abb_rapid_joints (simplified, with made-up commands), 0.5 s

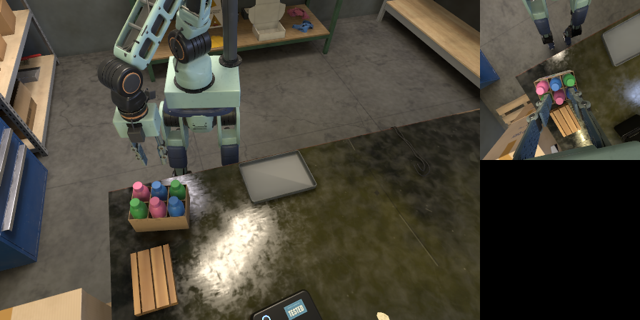R joints -41 21 -67 120 25 55 -40, 399 -101 1087, -1 2 -100, -1 100 2, 43. Torso joints 442. Base. Camera 909 104 1747, -60 5 -80, 6 100 2
MoveAbsJ [-41.3,21.4,-66.7,119.9,24.9,55.2,-39.9], v10, fine, tool0;
g_MoveTo 43.1;
Set_torso [442.5];
Set_base [0.0,0.0,0.0];

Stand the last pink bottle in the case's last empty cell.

Stop;
